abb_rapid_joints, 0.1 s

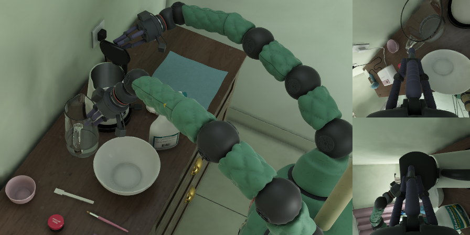R joints 24 60 8 38 67 74 -57, 790 -271 1093, 51 84 -16, 43 -42 -80, 22. L joints -21 33 42 47 -55 48 40, 726 23 1047, 53 18 -83, -11 -96 -28, 24. Torso joints 256. Camera 185 860 2338, 19 -59 -78, -90 -42 10
T_ROB_R: MoveAbsJ [24.4,59.8,8.2,37.7,66.7,74.0,-57.3], vmax, fine, tool0;
T_ROB_R: g_MoveTo 21.9;
T_ROB_L: MoveAbsJ [-21.2,33.1,42.3,47.3,-55.3,48.4,39.8], vmax, fine, tool0;
T_ROB_L: g_MoveTo 24.2;
Set_torso [255.6];

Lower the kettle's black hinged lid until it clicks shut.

T_ROB_R: MoveAbsJ [24.4,59.9,8.2,37.6,66.5,73.8,-57.4], vmax, fine, tool0;
T_ROB_R: g_MoveTo 0.4;
T_ROB_L: MoveAbsJ [-21.1,29.3,45.1,51.8,-61.9,46.4,34.3], vmax, fine, tool0;
T_ROB_L: g_MoveTo 27.2;
